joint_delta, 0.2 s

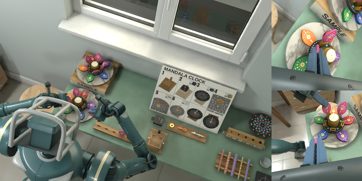R joints 38 30 -41 120 -104 80 -25, 376 -3 172, 1 72 -69, 100 -1 0, 3. L joints 23 51 -42 133 -151 76 86, 428 178 97, 60 -18 -78, 29 -86 42, 3. Torso joints 363. Base. Camera -296 -405 1759, 48 13 -87, 36 -93 7

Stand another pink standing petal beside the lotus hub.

R500500500500500500500497 L497497497497494497500498 B500500500
